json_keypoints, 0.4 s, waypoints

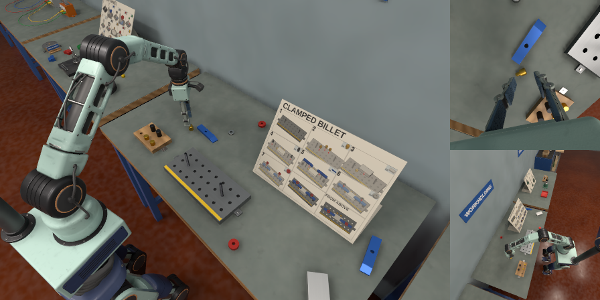R 619 110 78, -1 0 -100, -84 -55 1, 48. Base. Camera -47 -609 869, 54 43 -73, 56 -82 -7
{"arm": {"points": [619.5, 110.0, 197.7, 647.3, 128.8, 77.5, 590.0, 91.3, 77.9]}, "base": [0.0, 0.0, 0.000]}

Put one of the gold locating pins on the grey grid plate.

{"arm": {"points": [629.8, 114.8, 171.2, 656.2, 138.5, 51.5, 605.1, 92.9, 50.9]}}
